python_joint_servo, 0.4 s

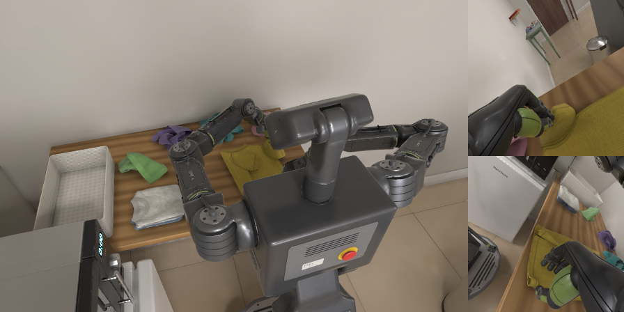R joints 69 60 -86 136 73 -54 -1, 301 -111 943, -1 -5 -100, 22 97 -5, 37, tips 14 21 123, 22 73 127, 3 72 126, -13 72 122, -28 73 109. L joints 78 6 -81 63 99 -57 -37, 525 -121 970, 0 -7 -100, -6 100 -6, 0, tips 15 -42 124, 21 -48 125, 7 -50 127, -13 -47 121, -28 -49 110. Torso joints 467. Base. Camera -364 276 1863, 68 -18 -71, -29 -96 -3
right.servo_j([1.201, 1.047, -1.501, 2.379, 1.271, -0.940, -0.018])
right.gripper.move(0.037)
right.move_thumb(0.014, 0.021, 0.123)
right.move_index(0.022, 0.073, 0.127)
right.move_middle(0.003, 0.072, 0.126)
right.move_ring(-0.013, 0.072, 0.122)
right.move_little(-0.028, 0.073, 0.109)
left.servo_j([1.355, 0.099, -1.419, 1.096, 1.730, -0.987, -0.648])
left.gripper.move(0.000)
left.move_thumb(0.015, -0.042, 0.124)
left.move_index(0.021, -0.048, 0.125)
left.move_middle(0.007, -0.050, 0.127)
left.move_ring(-0.013, -0.047, 0.121)
left.move_little(-0.028, -0.049, 0.110)
torso.move(0.467)
base.move(0.000, 0.000, 0.000)

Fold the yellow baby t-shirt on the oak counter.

right.servo_j([1.170, 1.104, -1.496, 2.397, 1.233, -0.888, 0.011])
right.gripper.move(0.036)
right.move_thumb(0.015, 0.021, 0.124)
right.move_index(0.021, 0.072, 0.126)
right.move_middle(0.004, 0.072, 0.125)
right.move_ring(-0.013, 0.073, 0.122)
right.move_little(-0.028, 0.075, 0.109)
left.move_thumb(0.020, -0.079, 0.104)
left.move_index(0.019, -0.028, 0.114)
left.move_middle(0.005, -0.037, 0.120)
left.move_little(-0.028, -0.050, 0.110)
